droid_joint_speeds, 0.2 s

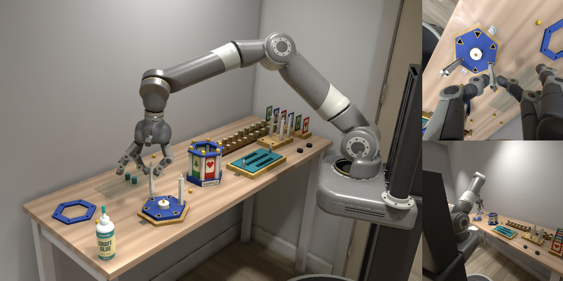R joints 6 45 44 75 -56 81 5, 684 219 136, 6 1 -100, 98 19 6, 10, tips 0 -17 175, 30 94 177, 0 17 177, -30 106 172. Torso joints 646. Base. Camera 173 1352 788, 25 -88 -40, -96 -29 4

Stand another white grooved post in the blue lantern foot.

[0.06, -0.05, 0.03, 0.17, 0.02, -0.22, 0.15, 1.00, 0.000, 0.000, 0.000, 0.000, 0.000, 0.000, 0.000, 0.000, 0.000, 0.000, 0.000, 0.000, -0.001, 0.000, 0.000, 0.00]
